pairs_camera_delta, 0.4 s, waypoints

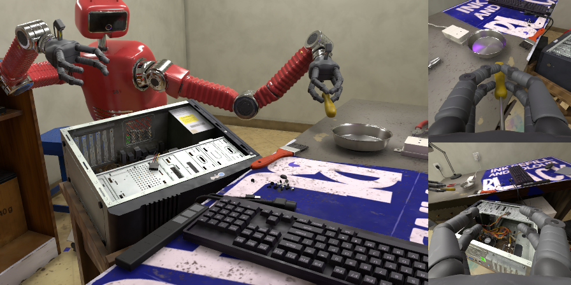R -322 -189 1019, 80 49 -33, -56 42 -72, 70, tips 18 -43 146, 18 43 147, -18 43 147, -18 -43 147. L 343 -144 1164, -5 79 -61, -100 -1 7, 0, tips 18 8 146, 18 -5 146, -18 -13 147, -18 17 146. Camera 1104, -2 -94 -33

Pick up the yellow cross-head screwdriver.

R: position x=+0 y=+0 z=+1 rotation rx=-0.4 ry=-0.1 rz=-0.2 grip=+1 thumb thumb_x=+0 thumb_y=-1 thumb_z=+1 index index_x=+0 index_y=+0 index_z=+0 middle middle_x=+0 middle_y=+0 middle_z=+0 ring ring_x=+0 ring_y=+0 ring_z=+0 | L: position x=+0 y=+12 z=+4 rotation rx=+0.1 ry=-1.5 rz=-0.8 thumb thumb_x=+0 thumb_y=-3 thumb_z=+0 index index_x=+0 index_y=+4 index_z=-2 middle middle_x=+0 middle_y=+5 middle_z=-2 ring ring_x=+0 ring_y=-5 ring_z=-2
